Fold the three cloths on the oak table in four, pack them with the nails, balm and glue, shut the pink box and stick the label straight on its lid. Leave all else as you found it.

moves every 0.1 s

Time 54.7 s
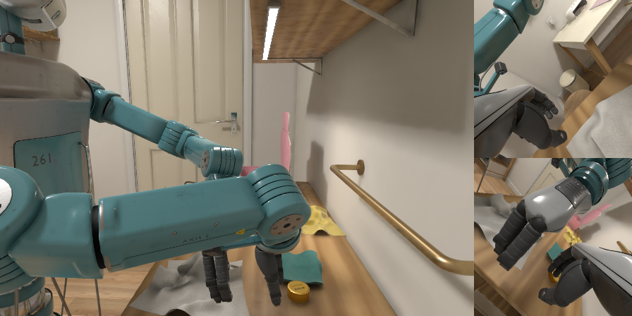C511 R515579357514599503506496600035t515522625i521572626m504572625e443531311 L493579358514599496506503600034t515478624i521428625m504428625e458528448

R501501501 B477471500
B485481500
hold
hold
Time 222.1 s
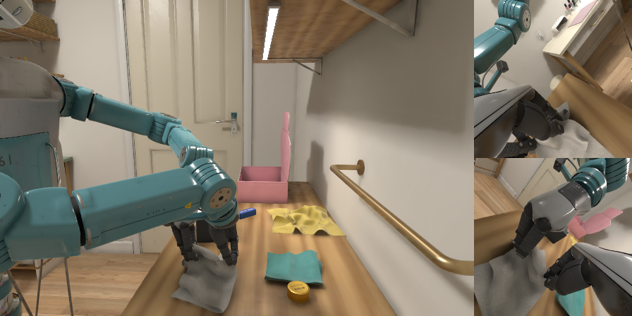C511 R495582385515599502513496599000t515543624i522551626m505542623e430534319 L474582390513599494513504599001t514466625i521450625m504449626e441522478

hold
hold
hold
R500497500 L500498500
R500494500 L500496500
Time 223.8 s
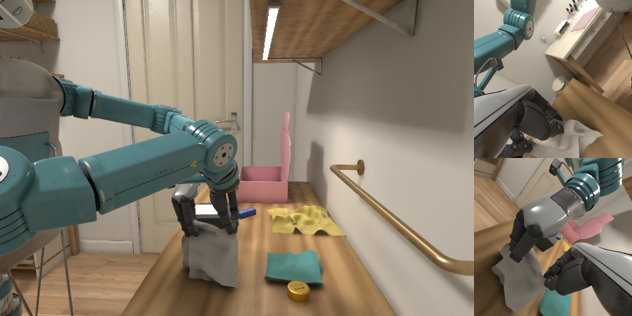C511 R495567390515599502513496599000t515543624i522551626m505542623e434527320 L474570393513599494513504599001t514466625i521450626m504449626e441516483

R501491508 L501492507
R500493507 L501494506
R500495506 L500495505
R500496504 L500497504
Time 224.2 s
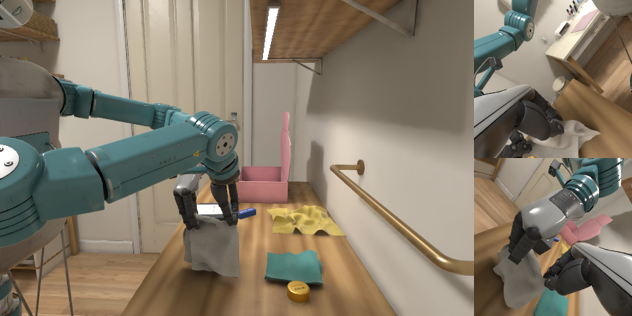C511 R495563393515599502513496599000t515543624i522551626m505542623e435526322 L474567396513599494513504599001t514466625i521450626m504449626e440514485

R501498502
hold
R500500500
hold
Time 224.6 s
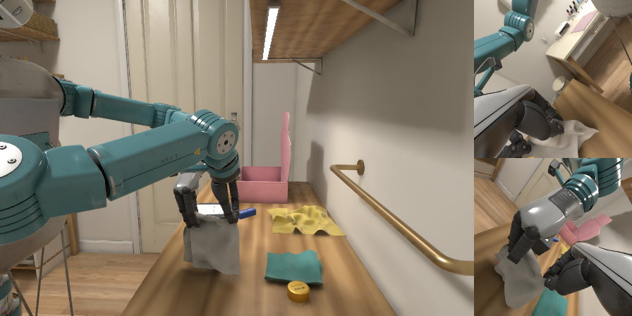C511 R496563394515599502513496599000t515543624i522551626m505542623e435525323 L474567397513599494513504599001t514466625i521450626m504449626e440514486

hold
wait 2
R499503500 L500503500
R499506500 L500507499
R499509497 L500511497
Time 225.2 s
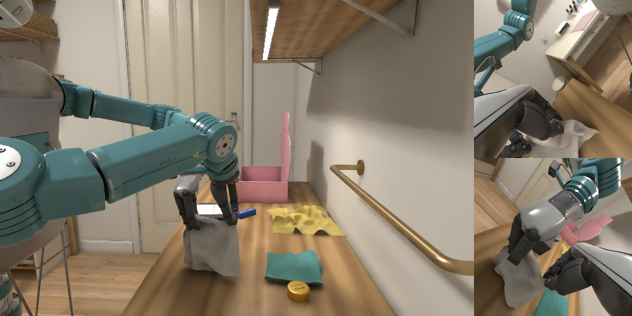C511 R495564394515599502513496599000t515543624i522551626m505542623e435526323 L474568397513599494513504599001t514466625i521450626m504449626e440515486

R499511493 L500512494
R499511489 L499511490
R499510487 L499510487
R499510487 L499510486
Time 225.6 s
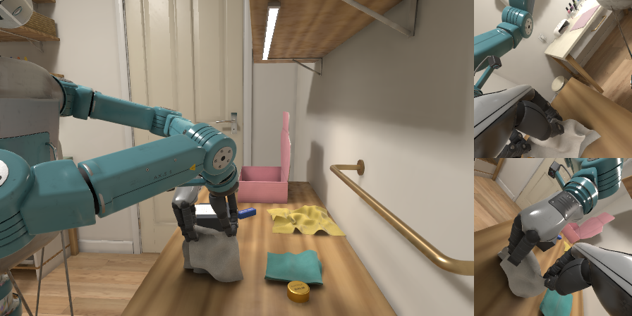C511 R495569389515599502513496599000t515543624i522551626m505542623e433529320 L474573392513599494513504599001t514466625i521450626m504449626e441518482

R499511487 L499511487
R499512487 L499511487
R499512487e496503490 L499512487
R499512488 L499512488
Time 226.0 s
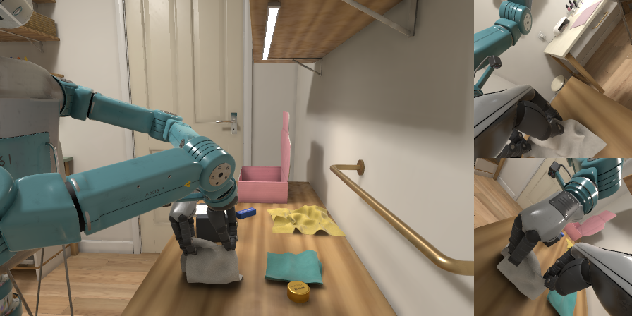C511 R494574383515599502513496599000t515543624i522551626m505542623e431531316 L473578387513599495513504599001t514466625i521450626m504449626e442520477

R499511488 L499512488
R499511488 L500512488
R500510489 L499512487e502504488
R500510489 L499512488e502504488
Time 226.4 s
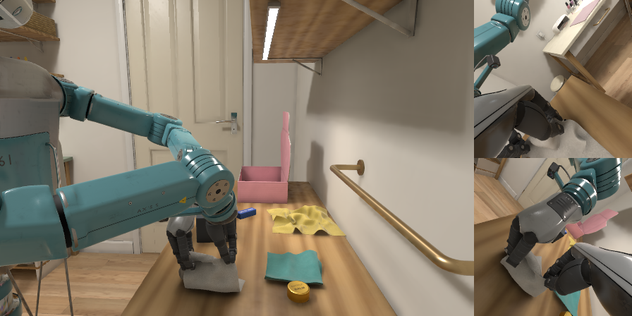C511 R494578379515599502513496599000t515543624i522551626m505542623e429533313 L473583381513599494513504599001t514465625i521450626m504449626e443523472

R499510489 L499512488e501505488
R499510489 L499513488
R499510489 L499512488
R499511488 L499510488
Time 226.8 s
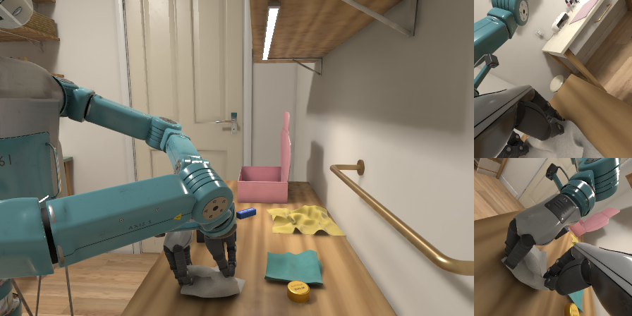C511 R494583374515599502513496599000t515543624i522551626m505542623e427535311 L473589376513599494513504599001t514465625i521450626m504449626e443525466

R499512487 L500509489
R500511487 L499507489
R500511487 L499505490
R499511487 L500504491
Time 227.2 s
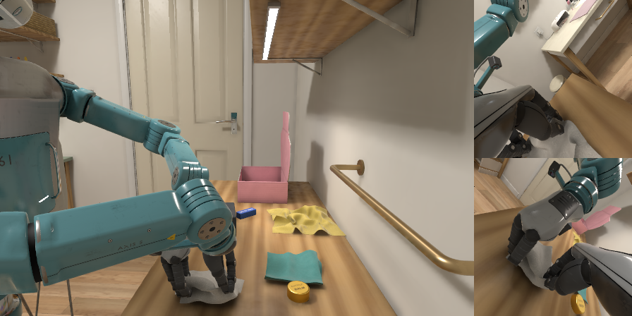C511 R494587368515599502513496599000t515543624i522551626m505542623e425536309 L473591372513599495513504599001t514465625i521450626m504449626e443527462

R499511487 L500503492
R499509488 L499501493
R499508489 L499501495
R499506492 L500501497
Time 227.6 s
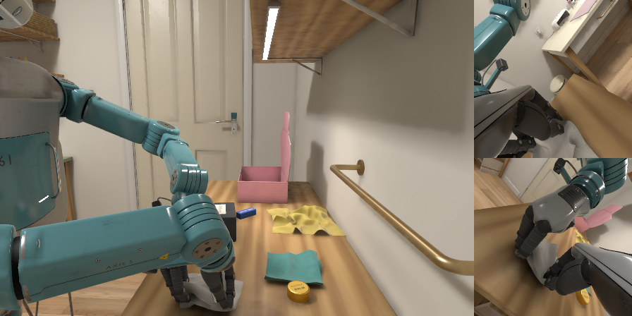C511 R493591364515599502513496599000t515543624i522551626m505542623e424538307 L472592369513599494513504599001t514466625i521450626m504449626e443528459

R500505494 L500501498
L500500499
hold
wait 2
R500500499t505533481i496475486m501494495 L500500499t502487496i499507497m501503498
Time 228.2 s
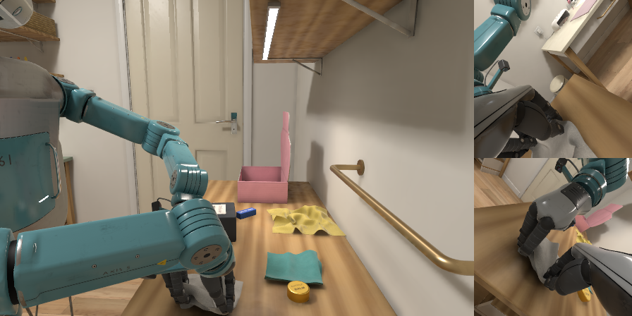C511 R493592362515599502513496599000t515543624i522551626m505542623e423538306 L472592369513599494513504599001t514465625i521450626m504449626e443528458

Rt503516492i498490494m500506500 Lt501495498i500498500m500496499
R500500498t501494499i499507499m499515502 L500499498t501503499i500486501m500489499
R500499498t500485501i499515500m499516502 Lt501507500i500483501m500488500
R500499498t501483502i499512499m500514501 L500499498t500508500i500488499m500490500
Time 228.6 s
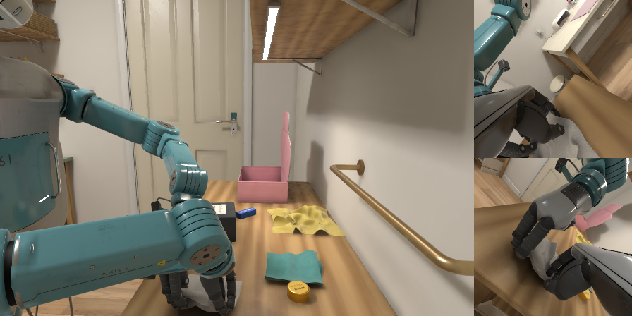C511 R493591362515599502513496599009t515535623i521562625m504556624e423538306 L472592368513599494513504599017t515469625i521436626m504437625e443528458

Ri499508500m501516502 Lt500505500i500496499m500495500
R500499498t500497501i500501500m501513502 L500499499
Rm501510501 L500499499
Ri500497500 L500499499
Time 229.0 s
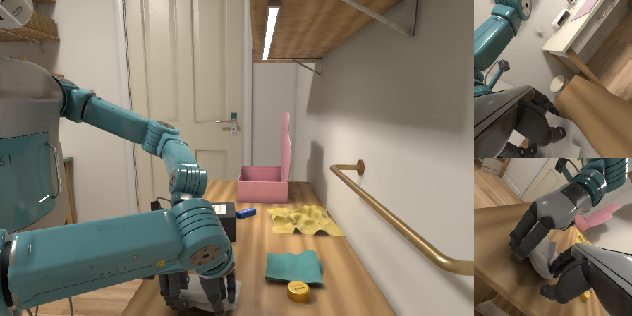C511 R493591361515599502513496599025t515529625i521566625m505570625e423538305 L472591368513599494513504599022t515472624i521435625m504434625e443528457

Rm500501500
Ri500498500m500499501
Rm500497501
Rm499497501
Ri500499500m499496500
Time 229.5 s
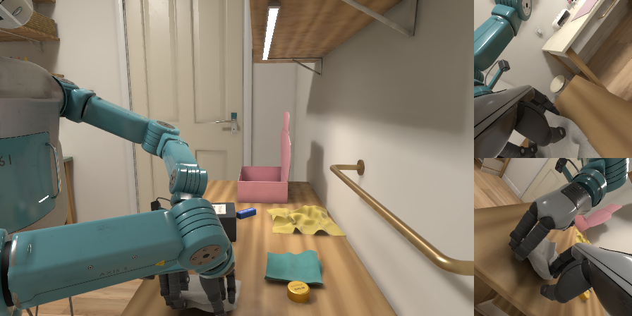C511 R493591361515599502513496599022t515529625i521564626m504569626e423538305 L472591368513599494513504599022t515472624i521435625m504434625e443528457

hold
Ri500501500m500497499
R500497500i500501500 L500497500
R500493500 L500493500
